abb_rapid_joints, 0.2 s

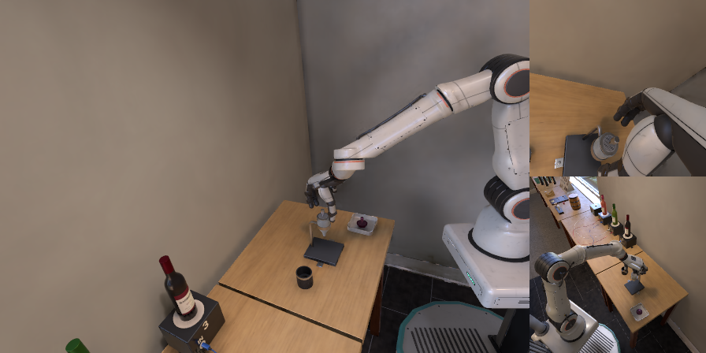R joints 2 9 114 -59 52 71, 610 -121 223, 0 -1 -100, 54 -84 0, 92, tips 21 9 177, 34 122 178, 9 122 178, -14 57 93, -31 56 81. Torso joints 555. Base. Camera 617 761 880, 18 -86 -48, -98 -12 -16
MoveAbsJ [2.4,8.7,113.5,-59.0,51.7,71.0], vmax, fine, tool0;
g_MoveTo 92.2;
Set_thumb [21.2,8.6,176.9];
Set_index [33.6,122.1,178.3];
Set_middle [8.6,122.0,178.2];
Set_ring [-13.9,56.9,92.8];
Set_little [-31.0,56.3,81.4];
Set_torso [555.4];
Set_base [0.0,0.0,0.0];

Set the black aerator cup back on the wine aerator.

g_MoveTo 92.5;
Set_thumb [21.3,8.7,176.9];
Set_index [33.5,123.3,178.3];
Set_middle [8.5,123.1,178.2];
Set_ring [-14.2,57.5,93.1];
Set_little [-29.9,56.3,83.7];
